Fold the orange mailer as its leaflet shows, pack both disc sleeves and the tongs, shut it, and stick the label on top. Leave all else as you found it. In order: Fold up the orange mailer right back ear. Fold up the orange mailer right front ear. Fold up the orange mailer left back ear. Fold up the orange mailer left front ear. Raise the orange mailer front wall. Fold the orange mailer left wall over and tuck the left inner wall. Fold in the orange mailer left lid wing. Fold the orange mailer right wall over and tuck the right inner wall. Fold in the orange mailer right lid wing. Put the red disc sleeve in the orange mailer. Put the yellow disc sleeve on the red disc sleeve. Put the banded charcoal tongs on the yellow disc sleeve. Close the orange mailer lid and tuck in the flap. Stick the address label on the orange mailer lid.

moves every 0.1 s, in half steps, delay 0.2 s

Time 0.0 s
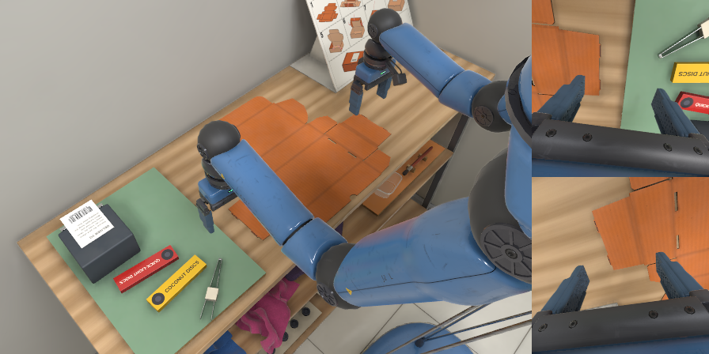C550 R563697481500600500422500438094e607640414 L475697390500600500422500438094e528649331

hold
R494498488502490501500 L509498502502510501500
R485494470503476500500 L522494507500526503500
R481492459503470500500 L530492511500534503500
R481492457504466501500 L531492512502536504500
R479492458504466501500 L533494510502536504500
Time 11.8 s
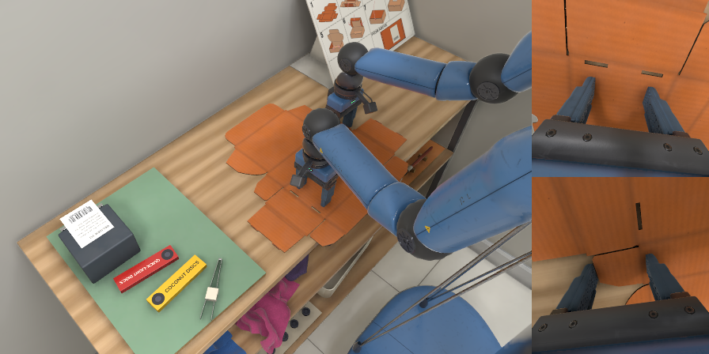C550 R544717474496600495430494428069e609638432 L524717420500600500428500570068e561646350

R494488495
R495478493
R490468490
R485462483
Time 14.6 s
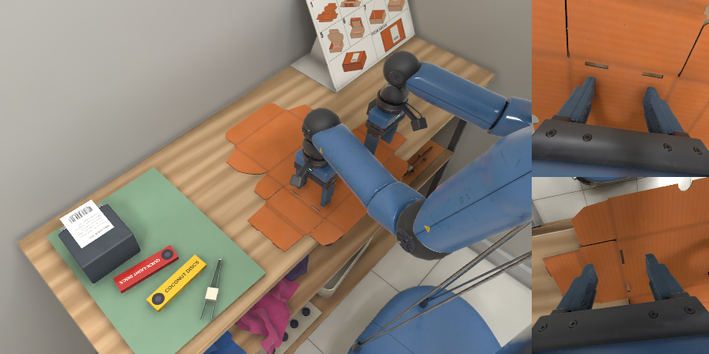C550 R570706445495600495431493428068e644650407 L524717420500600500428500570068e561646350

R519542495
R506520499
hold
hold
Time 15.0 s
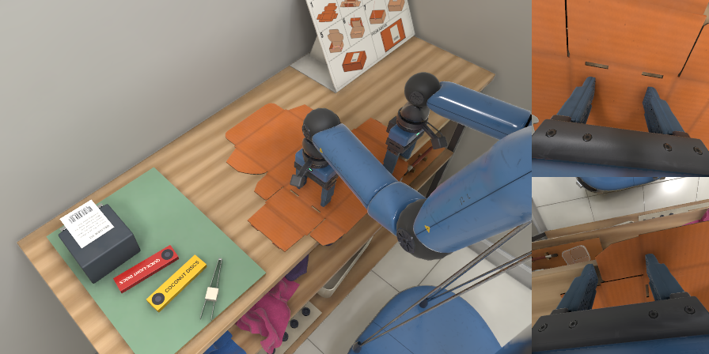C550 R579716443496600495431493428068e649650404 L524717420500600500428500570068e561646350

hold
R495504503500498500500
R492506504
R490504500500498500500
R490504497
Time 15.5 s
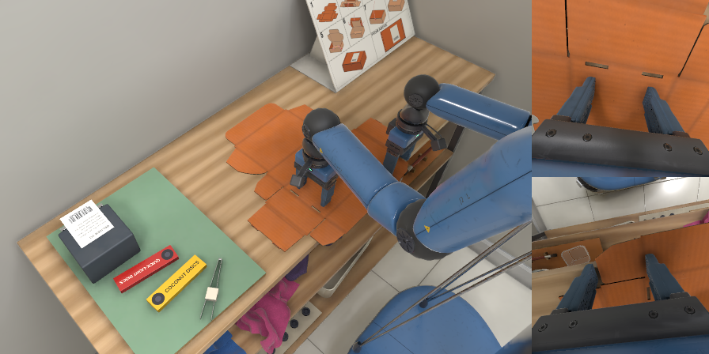C550 R579717444496600495431494428068e648650405 L524717420500600500428500570068e561646350

R489502494
R489502494
R491500495
R491496495
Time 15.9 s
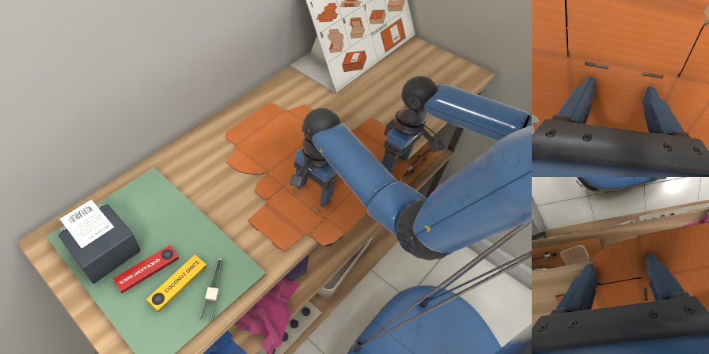C550 R578717443496600496431494428069e648650405 L524717420500600500428500570068e561646350

R492488497
R492478497
R488468493
R483460486
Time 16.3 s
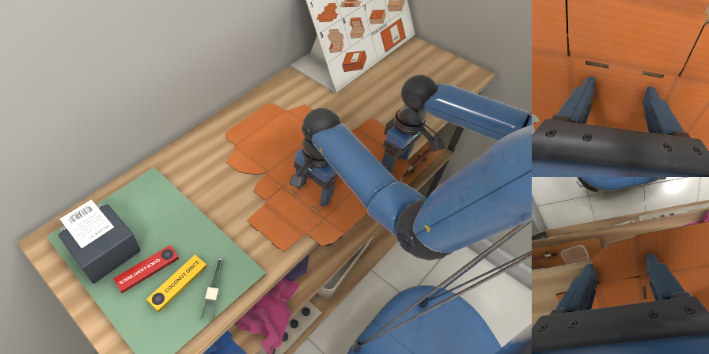C550 R577714442496600496431494428069e648650405 L524717420500600500428500570068e561646350

R473456476
R463460466
R452476452
R443498443
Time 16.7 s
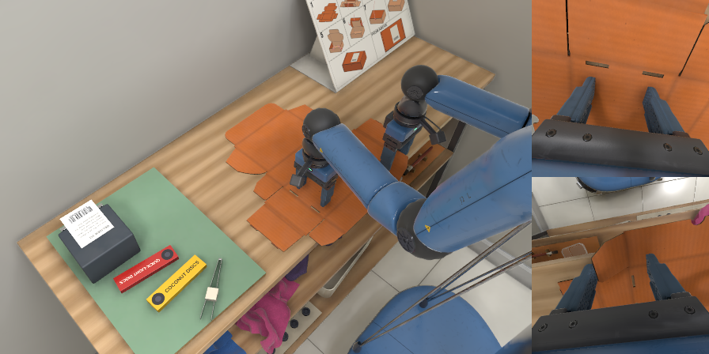C550 R573705438497600496431495428069e646650406 L524717420500600500429500570068e561646350

R443528440
R450556447
R466574466
R485576483495498503500
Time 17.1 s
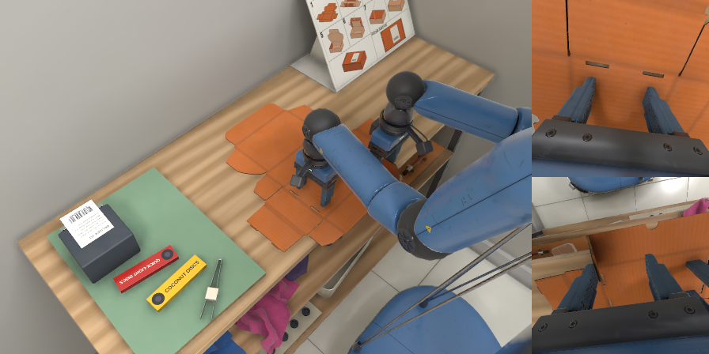C550 R561704425497600497431496428066e639650407 L524717420500600501428500569068e561646350

R492556494
R495530496
R497506498
R494490501499496502500
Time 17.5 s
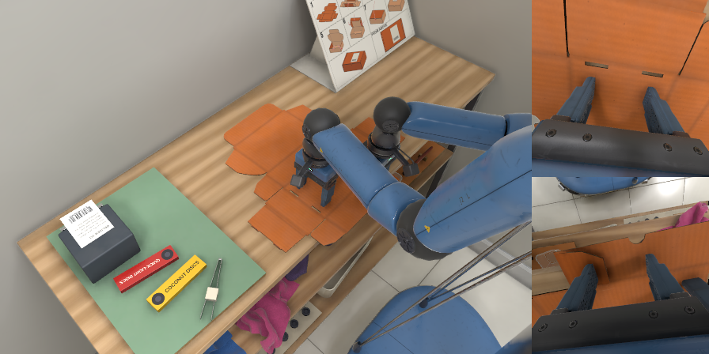C550 R559715423496600496432494427068e638650408 L524717420500600500428500569068e561646350

R482466519499476502500
R471448540499456502500 L500510497
R474460546500446500500 L500500497
R482480542503442500500 L498486499500496500500
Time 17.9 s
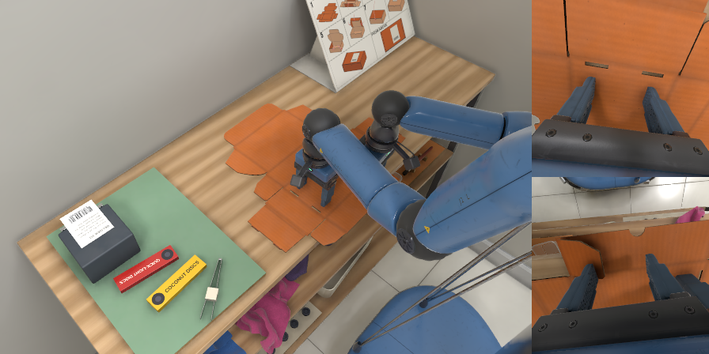C550 R556708427496600495446494416068e635649409 L524717420500600500428500570068e561646350

R487494536503440500500 L490476500501472498500
R491502534504440501500 L484474498500448497500
R492506532504442501500 L476478499500438497500
R491508534503442500500 L469486501500438497500
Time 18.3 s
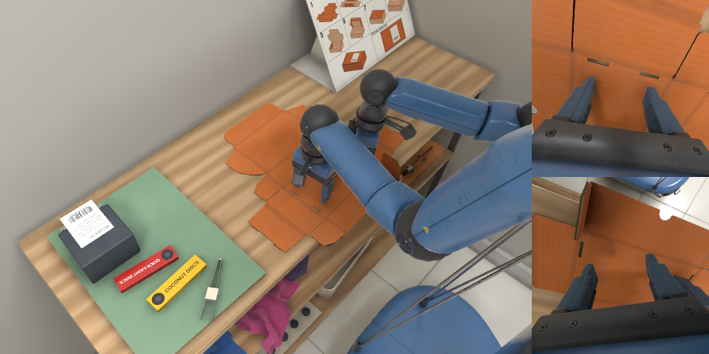C550 R553706436498600496488495401068e629648412 L522713420501600500415501553068e560646350

R491508534503442500500 L462494503500438497500
R491510534503442500500 L456498504500436497500
R492512529504442501500 L452500503500436497500
R495516526504442501500 L451498504501436496500
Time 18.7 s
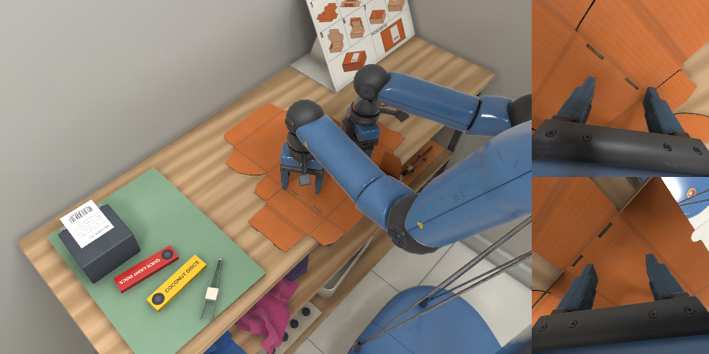C550 R551708444500600497532497405068e625647415 L514711420503600501400503507068e556645353

R498526519503442500500 L453500504501436496500
R498536509502446501500 L453500504500436497500
R500534503502466501500 L452502506501438498500
R500524500 L453506504501440498500
